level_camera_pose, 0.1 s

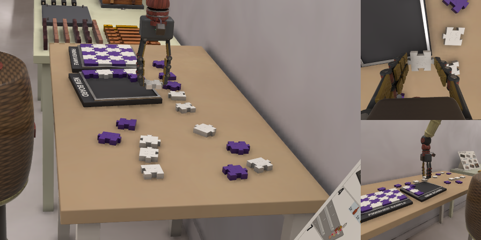R -30 577 1671, 1 100 -1, 98 0 20, 58. Base. Camera 659, 3 39 92, 100 -9 0
R492644668501600499598500520058 B500500500

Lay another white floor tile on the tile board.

R482645681500600500596501526054
